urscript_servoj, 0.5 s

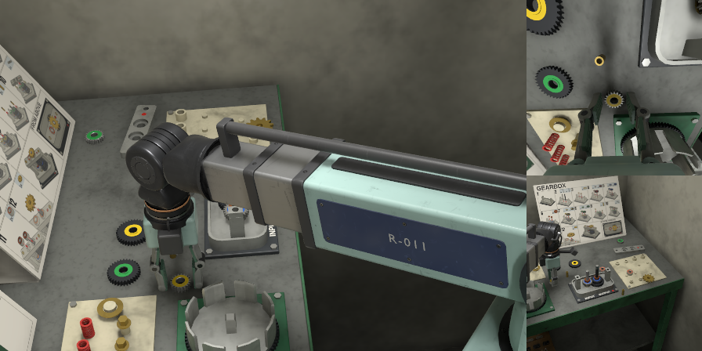R joints 0 80 56 54 0 -80 52, 612 -2 18, 0 0 -100, -79 -61 0, 40. Torso joints 715. Base. Camera -43 654 934, 47 -63 -62, -83 -56 -5
servoj([0.0031, 1.3949, 0.056, 0.054, 0.0002, -1.3935, 0.9152])
rq_move(149)
set_torso([0.715])
set_base([0.000, 0.000, 0.0000])

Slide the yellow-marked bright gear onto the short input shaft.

rq_move(255)
